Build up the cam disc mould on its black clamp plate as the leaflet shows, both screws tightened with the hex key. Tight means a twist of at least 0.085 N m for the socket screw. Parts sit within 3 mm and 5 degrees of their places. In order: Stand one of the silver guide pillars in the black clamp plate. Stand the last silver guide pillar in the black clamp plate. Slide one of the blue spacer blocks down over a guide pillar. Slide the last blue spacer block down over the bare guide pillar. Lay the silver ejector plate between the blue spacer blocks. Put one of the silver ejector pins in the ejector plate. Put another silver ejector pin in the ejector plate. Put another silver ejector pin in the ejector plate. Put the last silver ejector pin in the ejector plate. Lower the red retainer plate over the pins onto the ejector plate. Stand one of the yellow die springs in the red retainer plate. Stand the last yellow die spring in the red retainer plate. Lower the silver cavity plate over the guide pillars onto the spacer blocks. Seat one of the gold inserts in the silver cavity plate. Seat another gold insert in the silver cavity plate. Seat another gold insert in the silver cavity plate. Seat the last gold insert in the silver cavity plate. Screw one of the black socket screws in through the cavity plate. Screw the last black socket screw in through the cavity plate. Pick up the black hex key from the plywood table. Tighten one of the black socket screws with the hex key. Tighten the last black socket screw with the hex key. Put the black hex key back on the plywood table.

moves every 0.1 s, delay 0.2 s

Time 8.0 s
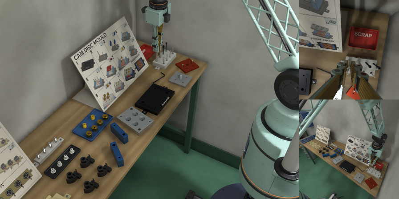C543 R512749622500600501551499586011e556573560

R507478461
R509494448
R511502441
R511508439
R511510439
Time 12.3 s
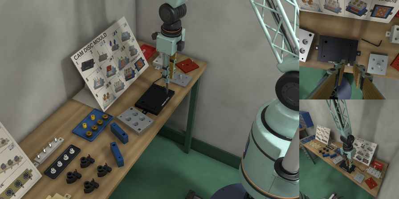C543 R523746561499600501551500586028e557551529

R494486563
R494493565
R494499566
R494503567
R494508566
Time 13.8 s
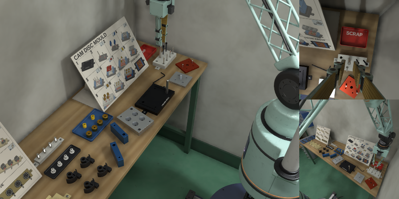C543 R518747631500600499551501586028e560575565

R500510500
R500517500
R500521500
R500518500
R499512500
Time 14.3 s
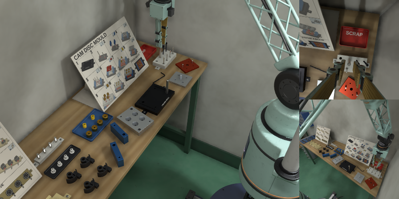C543 R518752631500600500551500586028e559579567

R500505500
hold
hold
R500499500500500500472
hold
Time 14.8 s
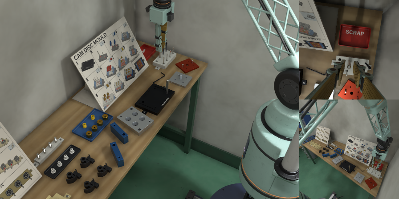C543 R518757631500600500551500586028e558580568

hold
R500501500
hold
hold
hold
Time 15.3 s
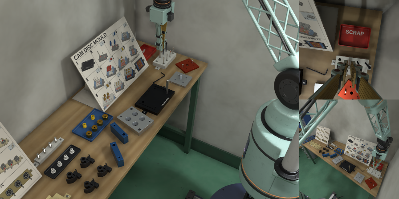C543 R518757631500600500551500586011e558580568

hold
R500491500
R499479499
R498460491
R495451481
R491455464
R487468449
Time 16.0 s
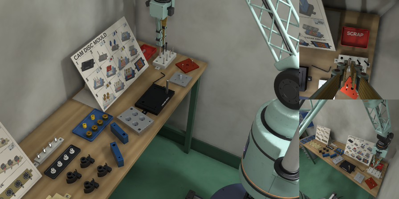C543 R516742627499600501551500586011e561570560

R484483439
R484491435
R484499435
R484503434
R484507434
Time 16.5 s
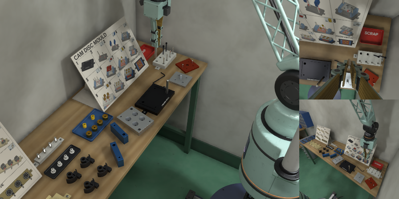C543 R509733600500600503551498586011e559558543

R483511435
R484514436
R484516436
R485520437
R486524441
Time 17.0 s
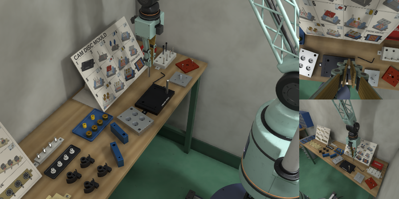C543 R500739563500600502551498586011e547553523

R489527454
R492526469
R496520485
R499512495
R500505500
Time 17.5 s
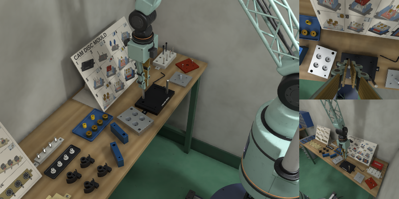C543 R494751542501600501551499586011e535558516

hold
hold
hold
R500504500
R500507500
R500508500
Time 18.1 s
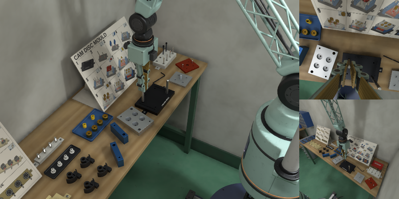C543 R494752542500600500551500586011e534560517

R500505500
R500503500
hold
hold
hold
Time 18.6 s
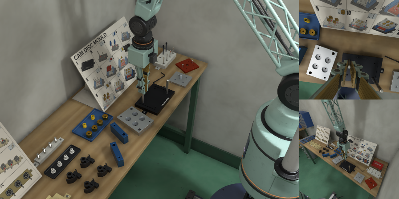C543 R494755542500600500551500586011e532562518

R500501500
R500504500500500500511
hold
R500502500
hold
hold
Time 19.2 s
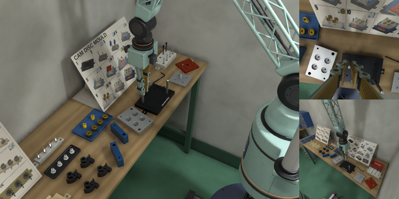C543 R494757542500600500551500586022e532562519

hold
hold
hold
R500491500
R499482499500500500520
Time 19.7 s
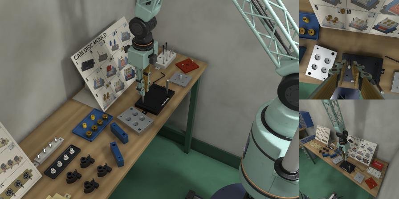C543 R494757542500600500551500586022e532562519

R497475493500501500500
R492477484500503500500
R484485468500506500500
R477494453500509500500
R472503444500510499500
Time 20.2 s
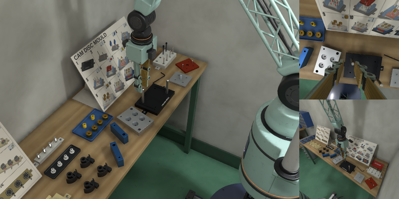C543 R492747537499600501554500584041e536556513

R472508443499510500500
R472513443498510500500
R473517444498510501500
R474521447498510501500
R478525453498509501500
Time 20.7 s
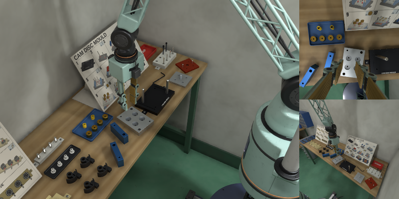C543 R476751506501600502570498571042e523559491

R485525468498506501500
R492521484498504501500
R498512495
hold
hold
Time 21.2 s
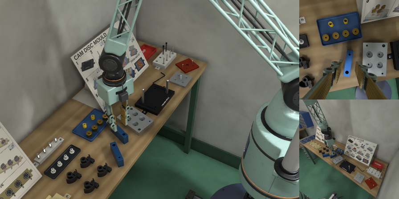C543 R469761492501600501577498563042e512568482

R500500501
hold
hold
R500504500
R500510500
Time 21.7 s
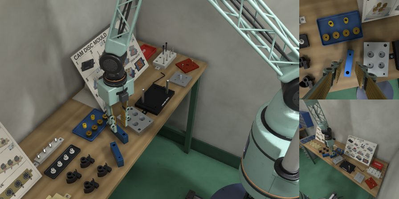C543 R469762492500600500577500564042e512568483

R499517500
R499520500
R500517500
R500512500
R500505500
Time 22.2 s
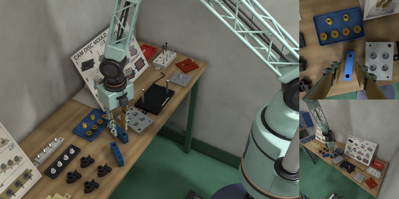C543 R469770492501600500577500564042e507574484

hold
hold
R500500499500500501472
hold
R500501500
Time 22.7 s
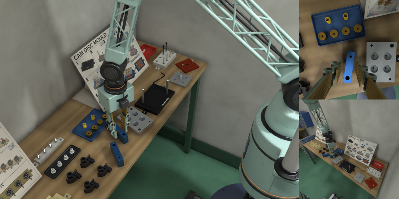C543 R469771492500600500577500564042e506575484

hold
hold
hold
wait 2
R501493502
R504483505500499499500
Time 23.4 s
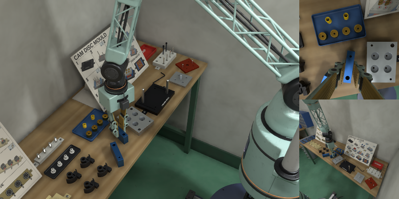C543 R469771492499600500577501563023e506574484

R511471516500497500500
R518464529500495500500
R525464539500494500500
R528468543500494499500
R530473546501494498500
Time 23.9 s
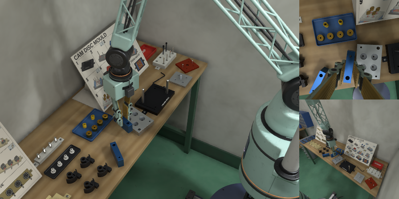C543 R474759500499600500574501568023e515566488

R531475547501494498500
R531477548501494499500
R532479549501493499500
R532481549502493498500
R532483550502494498500
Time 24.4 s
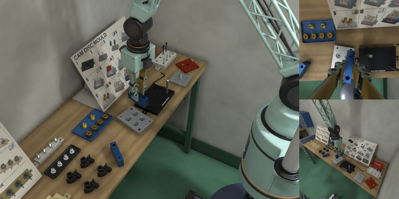C543 R490745524498600499565502576023e534554503

R533486550502494498500
R534489551502494499500
R533495550502494499500
R530501546502494498500
R521512534502496498500
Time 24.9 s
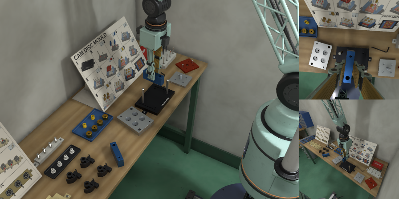C543 R510737553498600499555502584023e553548520

R512518519502497498500
R505516508
R501510502
R499504500
hold
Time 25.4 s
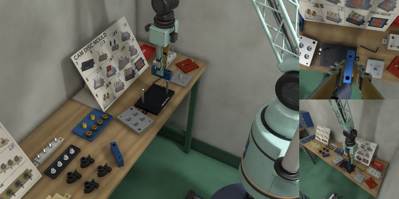C543 R516744563500600500551500586023e553553529

hold
hold
R500502500
R500504500
R500504500
R500503500
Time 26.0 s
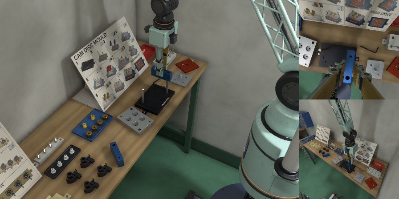C543 R516745563500600500551500586023e552554529

hold
hold
hold
R500508500
R500518500
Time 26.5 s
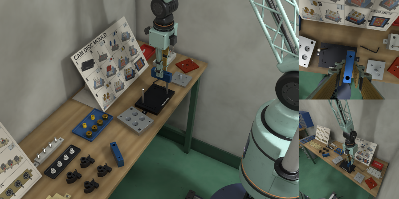C543 R516747563500600500551500586023e552554530

R500528500
R501532499
R500532500
R500528500
R500518499500499501500
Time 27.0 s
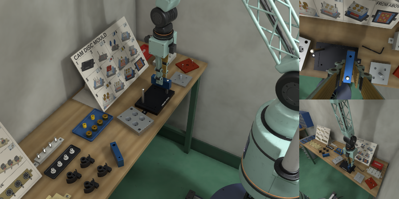C543 R516759563500600500551500586023e545562536

R500509499
R501502500
hold
hold
hold
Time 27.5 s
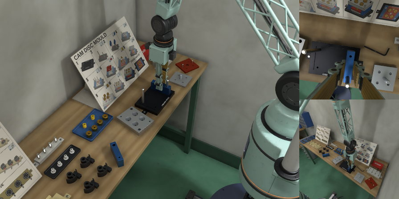C543 R516766563499600500550500587023e541568540

hold
R500500500501500500510
hold
R500500501500500500500
R500500501
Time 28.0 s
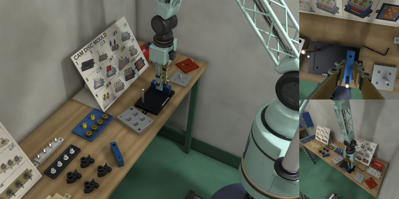C543 R516766563500600501550500587027e541568540

R500499500
R500491499
R500481498500501500508
R496468491500503500500
R491462481500505500500
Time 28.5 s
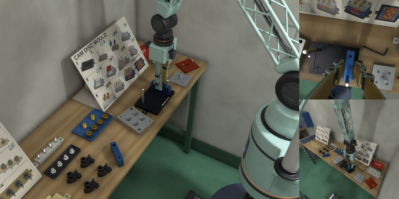C543 R516764563499600500550500587037e541567540

R484465465500508499500
R477474453499509499500
R473484445499510500500
R473489442499510500500
R473494441499510500500
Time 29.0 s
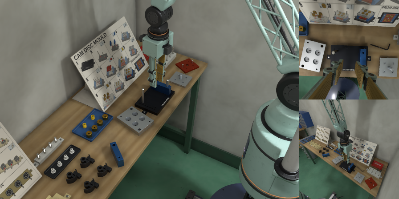C543 R507747544500600501562499578042e544553517

R472497441498509500500
R473499441497509500500
R472501441497509501500
R471504441498510501500
R472505441498510501500
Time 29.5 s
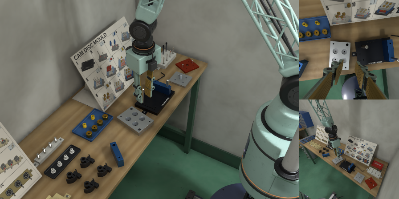C543 R492745513501600502575498566042e534551495

R472507440497510501500
R473509441497510501500
R473513442498509501500
R473516442498509501500
R475521445497509501500
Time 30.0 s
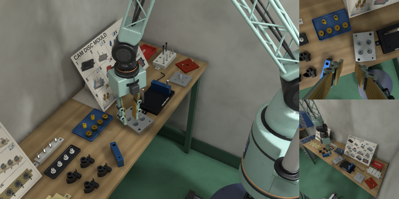C543 R478749483501600502586498551042e523556474

R477525452497509502500
R484525468497507502500
R493521483
R498513495498501501500
R499505498
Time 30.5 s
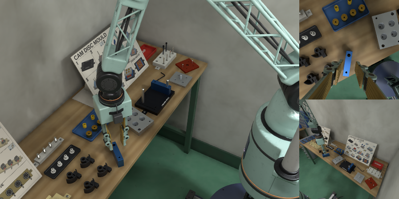C543 R468760463501600502592498539042e511566461

hold
R500500500499500501500
R500501500
R500505500
R500510500
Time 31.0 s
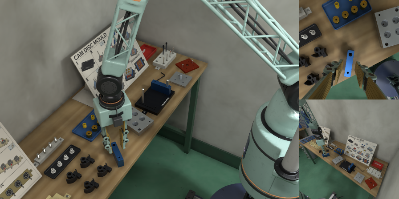C543 R468761463500600500592500539042e511567461

R500517500
R500520500
R500518500
R500512500
hold
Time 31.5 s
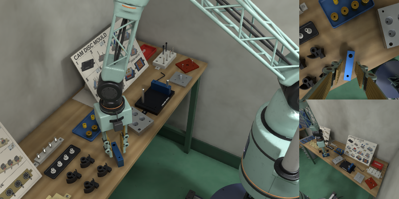C543 R468770463500600500592500539042e505573462

R500501500
hold
R500500500500500500473
R500501500
hold
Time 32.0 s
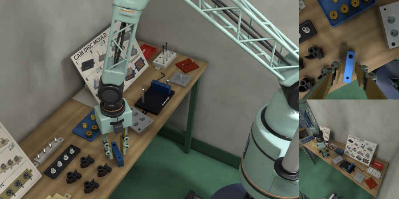C543 R468771463500600500592500539042e504574462

hold
hold
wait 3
R501492503500499500500
R504484510500496500500
R511476525500493500500
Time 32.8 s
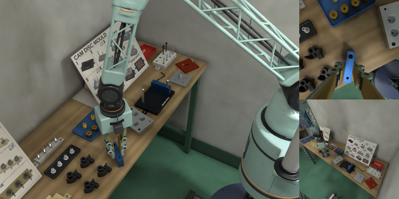C543 R468771463500600500592500539023e504574462

R517473540500490500500
R522473550500488500500
R524475554500487499500
R524479556501487499500
R524480556501487498500
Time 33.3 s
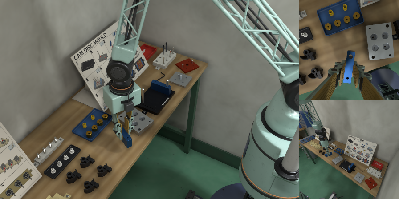C543 R477757484498600499583502556023e518561478

R524481556502487499500
R525482557502487499500
R525484557502487499500
R525484557502487498500
R525485556502487498500
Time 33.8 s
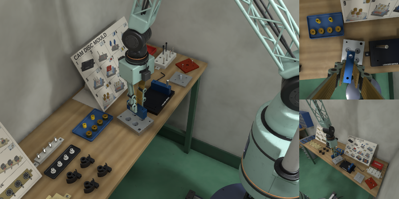C543 R489749510498600498568502573023e529555494

R523487553503488499500
R518493541503491499500
R512499527502494499500
R505505513
R501506504
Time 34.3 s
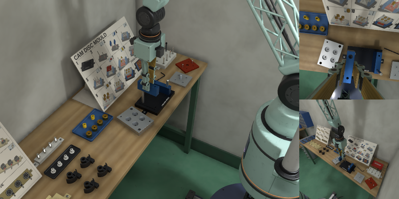C543 R501743537498600499551502586023e544551512

R499504500
hold
R500499500
hold
hold
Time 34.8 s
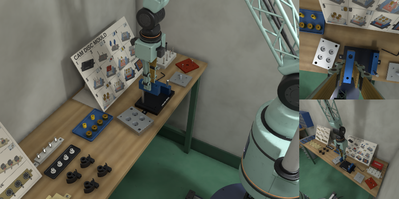C543 R501745538499600500551500586023e542552513

R500501500
R500504500500499500500
R500505500
R500504500
hold
hold
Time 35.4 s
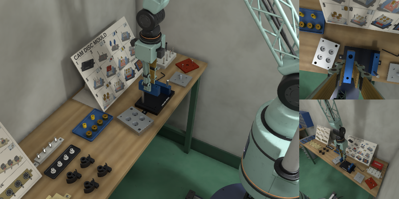C543 R501747538499600500550500587023e541553514

hold
R500508500
R500517500
R499528500
R500532500
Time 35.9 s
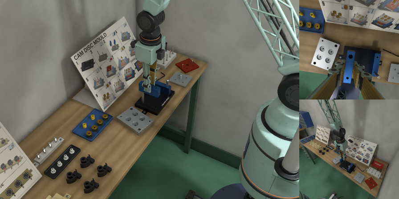C543 R501751538499600500550500587023e538556515

R500533501
R501528500
R501518500
R500509500
R500502500
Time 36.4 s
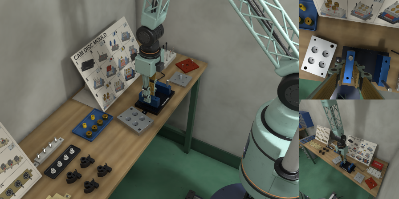C543 R501766538500600500550500587023e528567522

hold
hold
hold
R500500499500500500510
hold
hold
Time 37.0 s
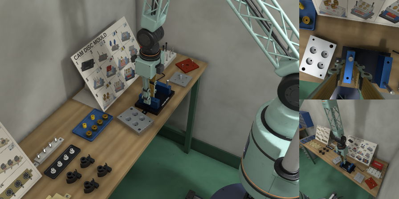C543 R501767538500600500550500587023e527568522

hold
R500499500
R500491500
R500480501500500500496
R504464504
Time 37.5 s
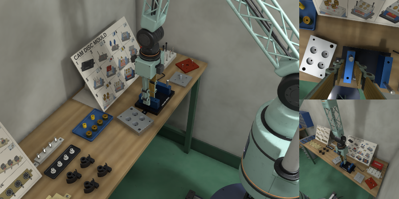C543 R501765538500600500550500587034e528567521

R509454510
R519456524
R529468537
R536484546
R539496548500501499500
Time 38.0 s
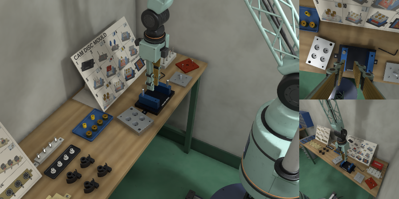C543 R509746547499600500550500587030e547552520

R539506550
R540512549
R539518548
R538522547
R535528544
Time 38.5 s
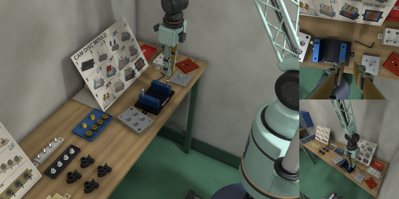C543 R529748572498600499550502586030e560554539

R532530538
R521528526
R511522513
R504512504
hold
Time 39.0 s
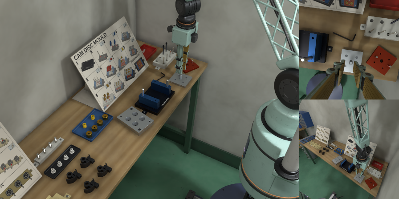C543 R542761588498600498550502586030e565564555

R500500501
hold
hold
hold
R500505500
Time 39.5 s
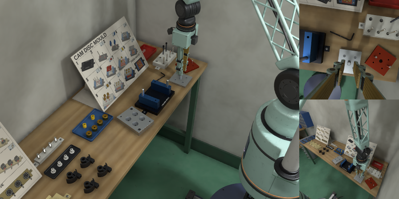C543 R543763588499600500550500586030e564566557

R500510500
R500517500
R501520499
R501518500
R501512500
